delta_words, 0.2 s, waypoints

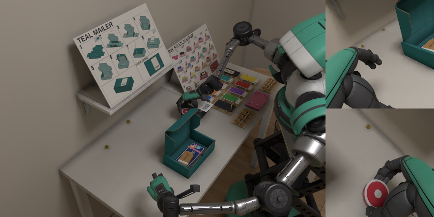R 108 1027 1193, -10 99 -5, -93 -8 36, 48, tips 15 13 124, 24 76 125, 6 77 125, -10 42 56, -22 41 51. L 0 988 694, 14 90 41, 51 29 -81, 85, tips 15 3 124, 24 -97 125, 7 -97 125, -10 -40 66, -22 -39 59. Base. Camera 1112, -1 64 76, 100 1 0

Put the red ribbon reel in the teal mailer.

R right 42 up 11 near 29 tipaway 1 cw 4 tipright 4 close 15t502530494i498485497m500485496r500500500l500500500 L down 2 tipaway 0 open 1i500500500m500500500r500500500l500500500 B500500500
